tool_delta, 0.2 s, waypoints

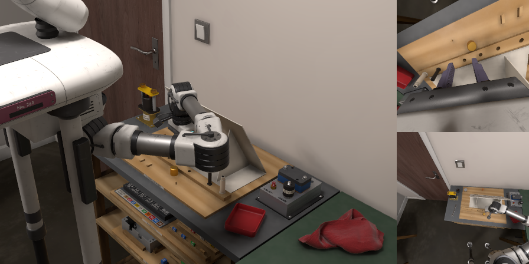R -49 906 1441, 0 100 -1, -55 1 83, 42. Base. Camera 1018, 0 50 87, 100 0 0

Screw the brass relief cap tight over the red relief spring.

R515527525499499498500 B500500500
